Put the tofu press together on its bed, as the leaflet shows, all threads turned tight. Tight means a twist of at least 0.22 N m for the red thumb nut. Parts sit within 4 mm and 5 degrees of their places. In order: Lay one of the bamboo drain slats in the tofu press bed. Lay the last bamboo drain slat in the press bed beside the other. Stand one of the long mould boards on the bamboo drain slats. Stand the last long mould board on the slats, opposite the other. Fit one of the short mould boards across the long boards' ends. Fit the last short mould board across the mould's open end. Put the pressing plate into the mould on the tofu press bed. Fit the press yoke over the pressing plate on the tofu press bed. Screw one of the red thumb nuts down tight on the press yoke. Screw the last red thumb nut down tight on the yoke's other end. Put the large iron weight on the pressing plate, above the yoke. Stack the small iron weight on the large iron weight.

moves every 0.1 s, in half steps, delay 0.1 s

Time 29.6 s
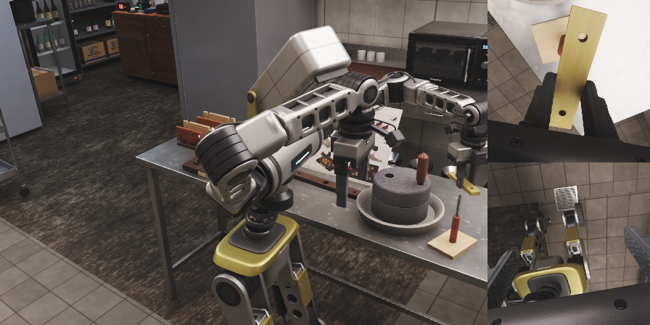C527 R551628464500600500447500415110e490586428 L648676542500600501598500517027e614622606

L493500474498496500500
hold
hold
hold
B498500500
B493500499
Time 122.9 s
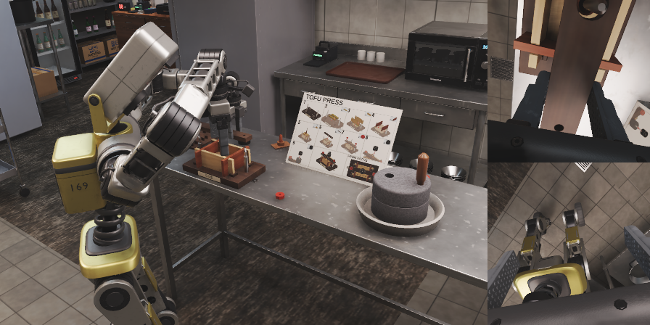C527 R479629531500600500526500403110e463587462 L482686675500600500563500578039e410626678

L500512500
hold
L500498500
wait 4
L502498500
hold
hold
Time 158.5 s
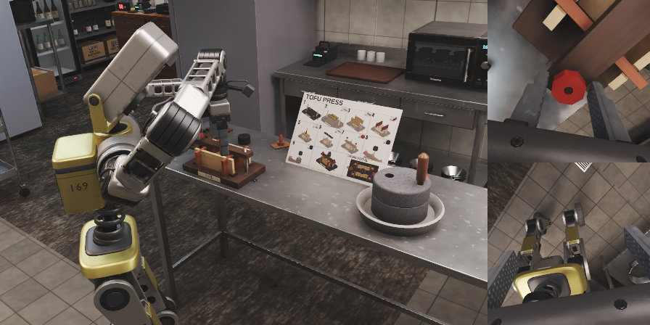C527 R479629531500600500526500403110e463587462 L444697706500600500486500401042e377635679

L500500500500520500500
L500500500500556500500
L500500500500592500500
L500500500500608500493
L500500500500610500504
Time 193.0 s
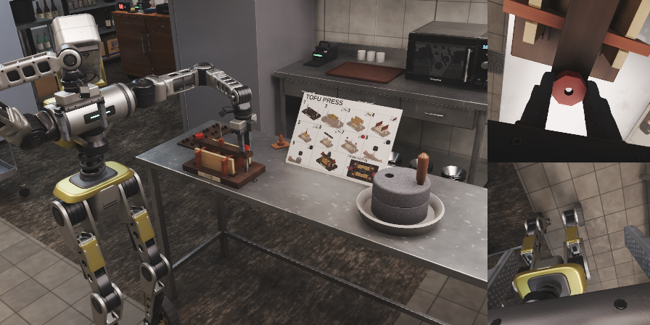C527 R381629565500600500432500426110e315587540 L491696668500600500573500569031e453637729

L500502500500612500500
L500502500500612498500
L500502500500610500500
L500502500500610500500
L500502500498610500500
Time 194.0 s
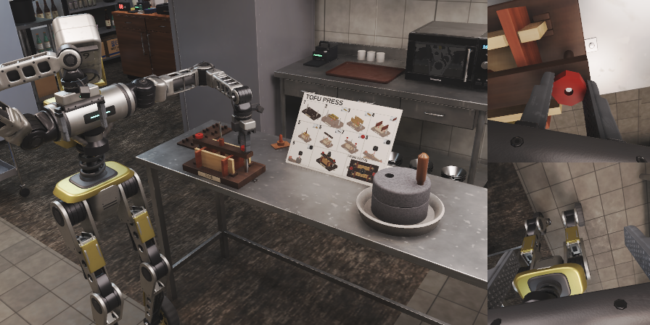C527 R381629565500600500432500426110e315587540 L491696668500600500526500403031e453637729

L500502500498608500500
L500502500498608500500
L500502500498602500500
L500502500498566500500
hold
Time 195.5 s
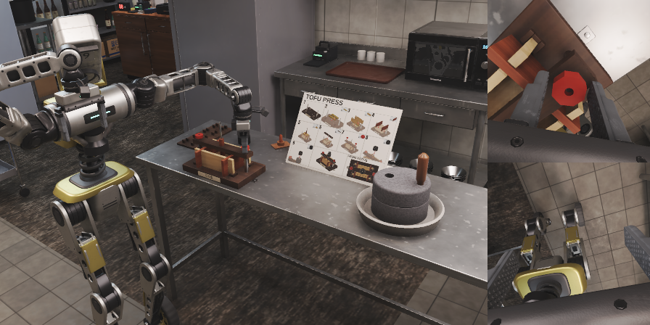C527 R381629565500600500432500426110e315587540 L491697668500600500518500402042e453637729

L500500500500388500500
L500500500500388500500
L500500500500388500500
L500500500500388500500
L500500500498388500500
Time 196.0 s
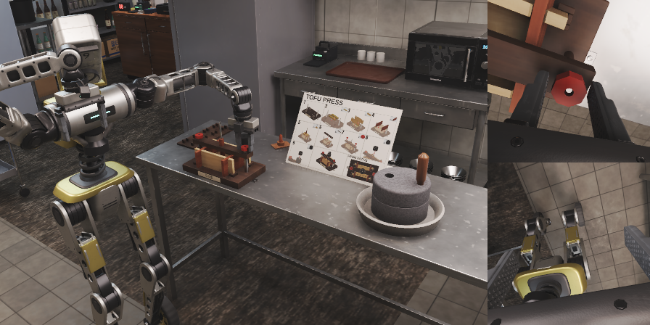C527 R381629565500600500432500426110e315587540 L491697668500600500594500466042e453637729

L500500500498390500500
L500500500500390500500
L500500500500388502500
L500500500500388502500
L500500500500388500500
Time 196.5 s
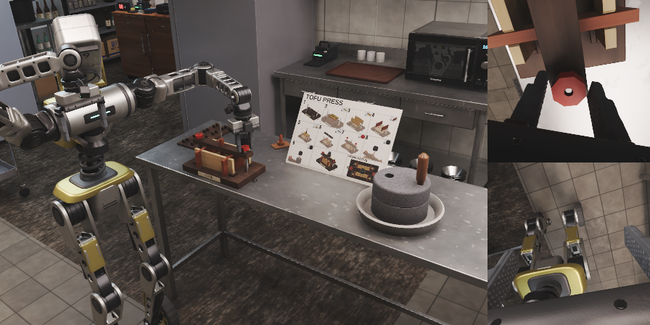C527 R381629565500600500432500426110e315587540 L491697668500600500577500564042e453637729

L500500500500388500500
L500500500500388500500
L500500500502388500500
L500500500502388500500
L500500500500388500500
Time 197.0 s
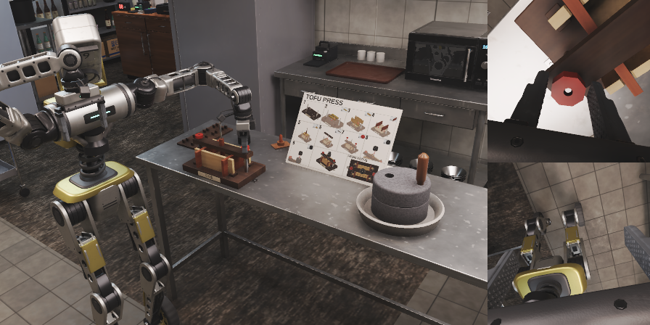C527 R381629565500600500432500426110e315587540 L491697668500600500483500598042e453637729

L500500500500388500500
L500500500500388500500
L500502500500388500500
L500500500500388500500
L500500500500396502500
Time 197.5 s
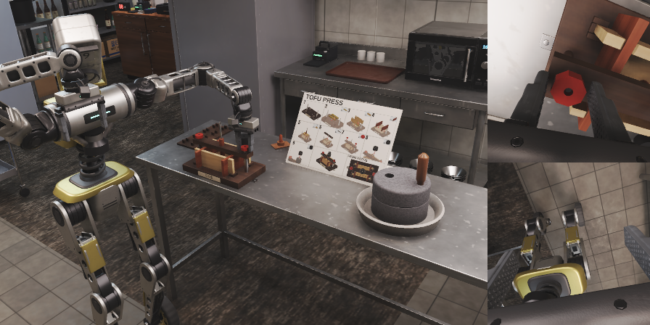C527 R381629565500600500432500426110e315587540 L491697668500600500406500534042e453637729

L500500500500436502500
L500500500500478500500
hold
L500500500500500500500
L500500500500500500485
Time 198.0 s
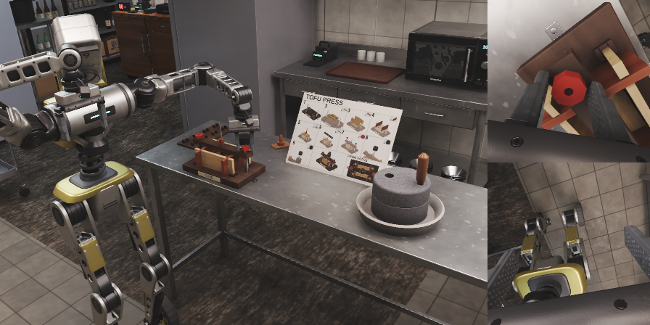C527 R381629565500600500432500426110e315587540 L491697668499600500400499495042e453637729

L500500500500506500500
L500500500500520500500
L500500500500556500500
L500500500500592500494
L500500500500608500500
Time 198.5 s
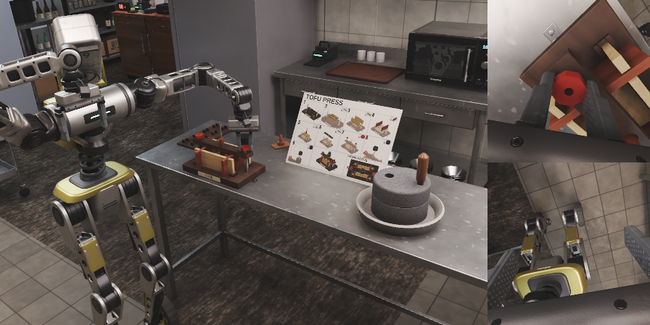C527 R381629565500600500432500426110e315587540 L491697668499600500403499524031e453637729

L500500500500612500500
L500500500498612500500
L500500500498612500500
L500500500500612500500
L500500500498612500500
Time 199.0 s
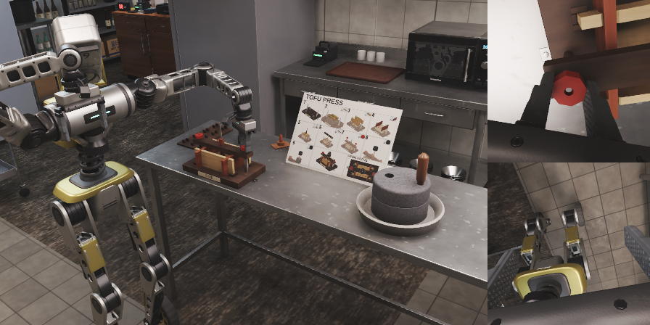C527 R381629564500600500432500426110e315587540 L492697668500600500472500596031e453637729

L500500500498612500500
L500500500498612500500
L500500500498612500500
L500500500498612500500
L500500500498612500500
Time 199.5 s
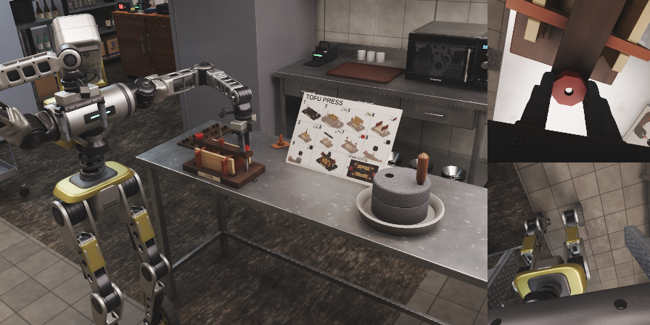C527 R381629564500600500432500426110e315587540 L492697668500600500569500572031e453637729

L500500502498612500500
L500500502498612500500
L500500502500612500500
L500500500500612500500
L500500500500612500500
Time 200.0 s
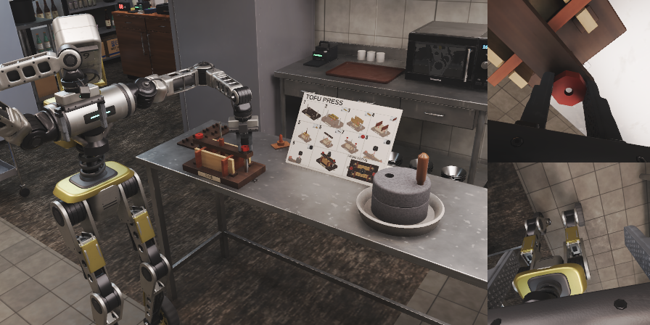C527 R381629564500600500432500426110e315587540 L491697668500600500597500476031e453637729

L500498500500612500500
L500498502500612500500
L500498500498612500500
L500498500498612500500
L500498500498612500500
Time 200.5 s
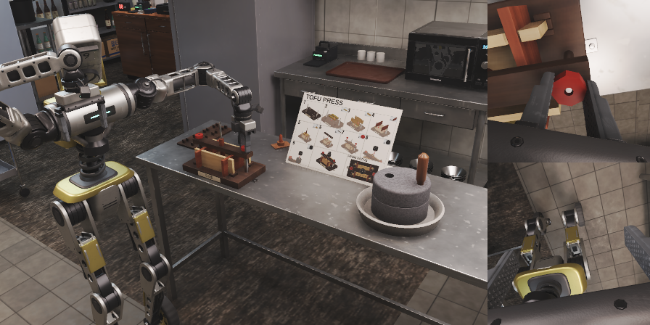C527 R381629564500600500432500426110e315587540 L491697668500600500528500404031e453637729

L500498500498612500500
L500498500498612500500
L500498500498604500500
L500498500498564500500
L500498500498524500500
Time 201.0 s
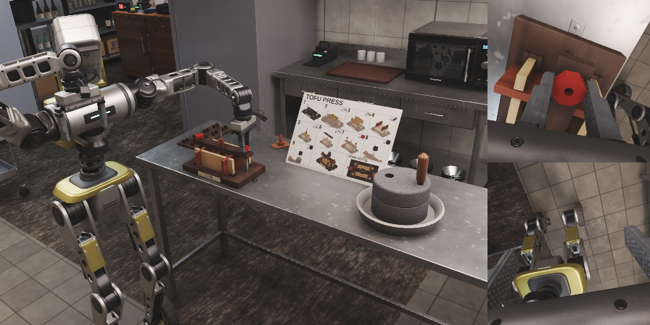C527 R381629565500600500432500426110e315587540 L491697668500600500436500423031e453637729

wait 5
L500496500
hold
hold
L500496500500492500511
L500496500500480500500
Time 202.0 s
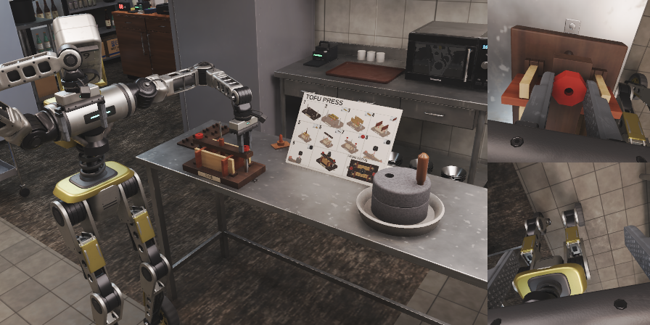C527 R382629565500600500432500426110e315587540 L491697668500600500434500425039e453637729

L500498500500444500500
L500502500500408502500
L500502500500392502500
L500500500500390500500
L498500500500388500500
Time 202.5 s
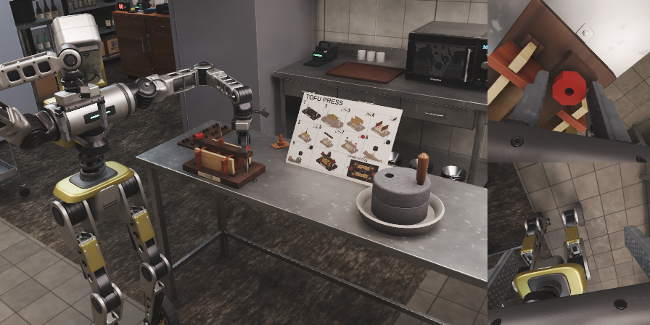C527 R381629565500600500432500426110e315587540 L492696668500600500507500400042e453637729

L500500500500388500500
L500500500500388500500
L500500500500388500500
L500500500500388500500
L500500500500388500500
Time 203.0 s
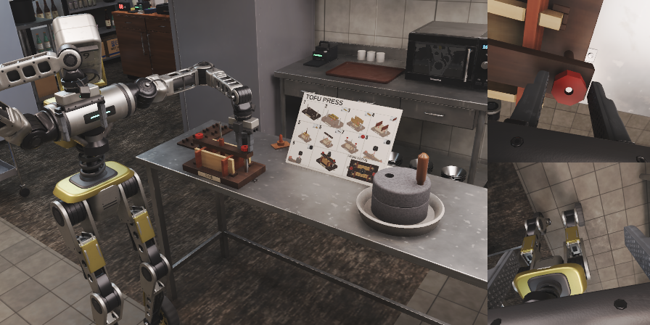C527 R381629565500600500432500426110e315587540 L491696668500600500590500457042e453637729

L500500500500388500500
L500500500500390500500
L500500500500390500500
L500500500500388500500
L500500500500388500500
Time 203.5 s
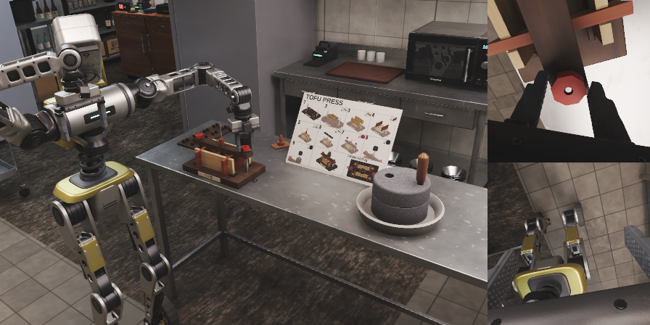C527 R381629565500600500432500426110e315587540 L492696668500600500583500556042e453637729

L500500500500388500500
L500500500500388500500
L500500500500388502500
L500500500500388502500
L500500500500388500500
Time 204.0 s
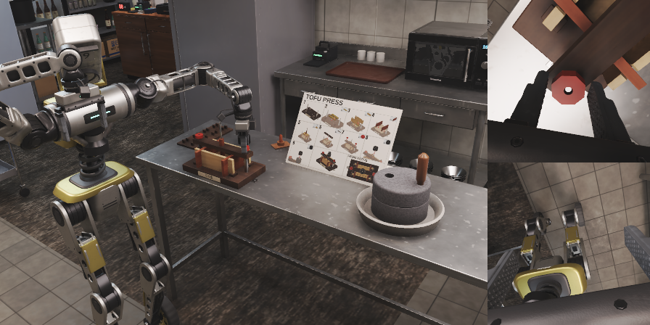C527 R381629565500600500432500426110e315587540 L492696668500600500493500600042e453637729

L500500500500388500500
L500500500500388500500
L500500500502388500500
L500500500502390500500
L500500500500388500500
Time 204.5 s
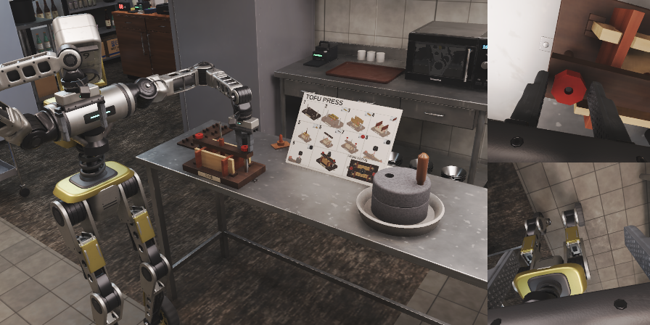C527 R381629565500600500432500426110e315587540 L491696668500600500410500544042e453637729

L500500500498396500500
L500500500500434502500
hold
hold
hold
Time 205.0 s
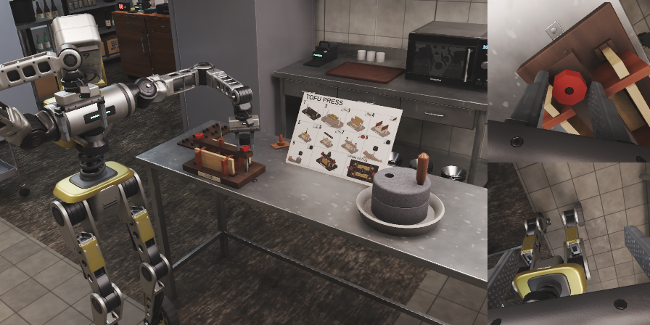C527 R381629565500600500432500426110e315587540 L492696668499600500400499495042e453637729

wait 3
L498502500
hold
L500500500
hold
hold
L500500500500506498485
L500500500500520498500
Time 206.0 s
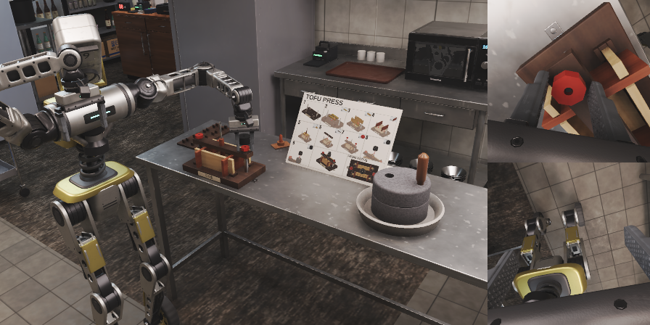C527 R381629565500600500432500426110e315587540 L491697668499600500400499496042e453637729

L500500500500556500500
L500500500500590500500
L500500500500608500500
L500500500500612500494
L500500500500612500500
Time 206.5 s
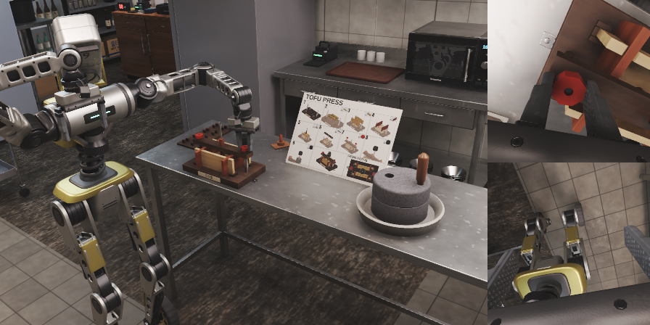C527 R381629565500600500432500426110e315587540 L491697668500600500421500562031e453637729

L500500500500612500500
L500500500500612500500
L500500500500612500500
L500500500500612500500
L500500500498612500500
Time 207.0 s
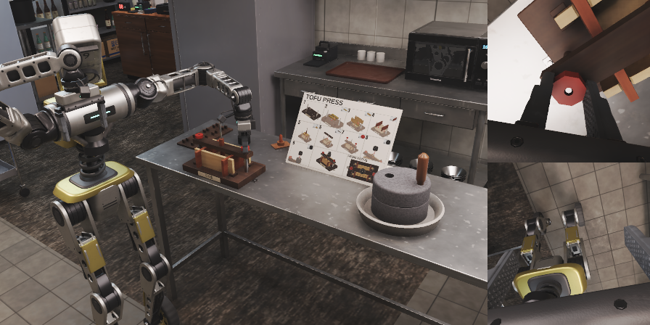C527 R381629565500600500432500426110e315587540 L491697668500600500514500599031e453637729

L500500500498612500500
L500500500500612500500
L500500498500612500500
L500500498500612500500
L500500498500612500500
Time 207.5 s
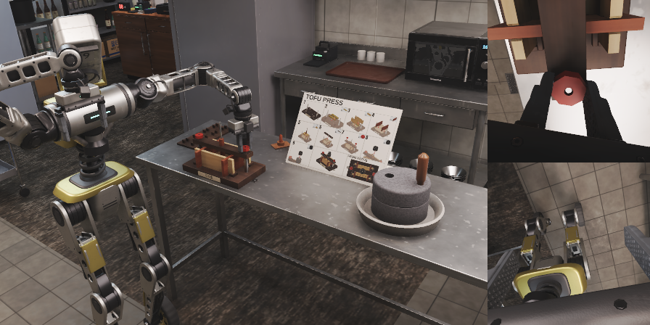C527 R381629565500600500432500426110e315587540 L491697668500600500593500538031e453637729

L500500500498612500500
L500500500498612500500
L500500498500612500500
L500500498500612500500
L500500498500612500500
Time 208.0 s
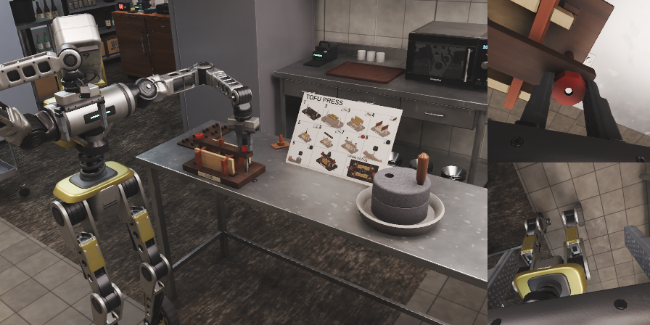C527 R381629565500600500432500426110e315587540 L492697668500600500579500439031e453637729

L498500500500612500500
L498498500498612500500
L498498500498612500500
L498498500498612500500
L498498500498612500500
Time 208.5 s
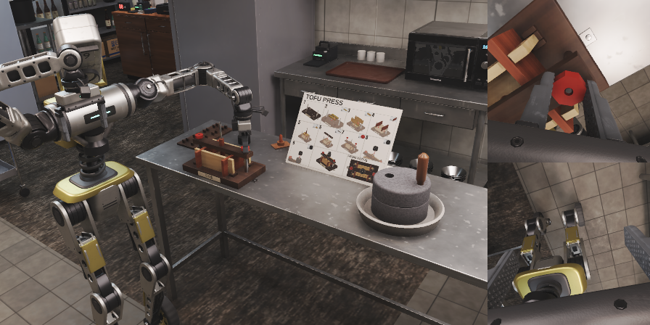C527 R382629564500600500432500426110e315587540 L492697668500600500487500401031e453637729

L498498500500604500500
L498498500500564500500
L498498500500524500500
hold
hold
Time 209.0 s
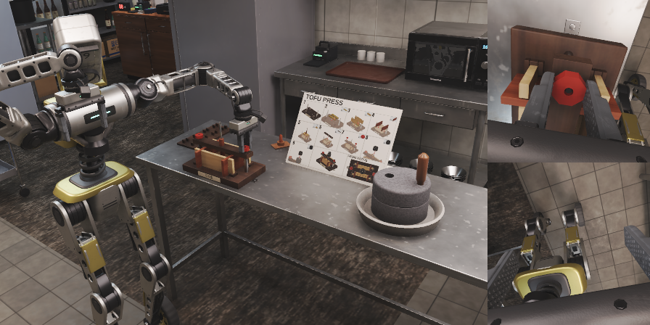C527 R382629565500600500432500426110e315587540 L492697668500600500432500426031e453637729

L500498500500492500511
L500498500500478500500
L500498500500442500500
L500500500500408500500
L500502500500392500500
